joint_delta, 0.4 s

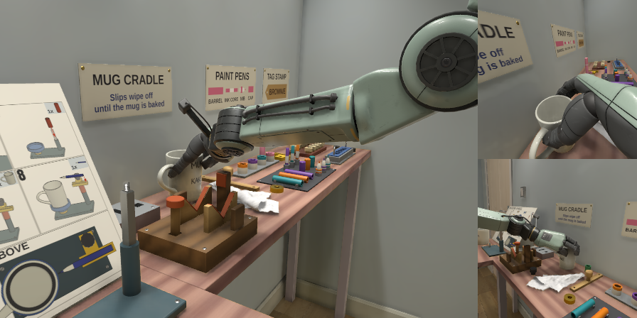R joints 48 26 51 -64 -30 129, 525 -618 89, 60 -47 -64, -48 -86 17, 78, tips 18 6 149, 31 104 150, 8 102 150, -14 49 76. Torso joints 749. Base. Camera 513 215 299, -13 -96 -23, -99 13 3

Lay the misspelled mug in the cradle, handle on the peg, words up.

R489475643682389269485t504537496i499482499m500483496r500501495 B500500500
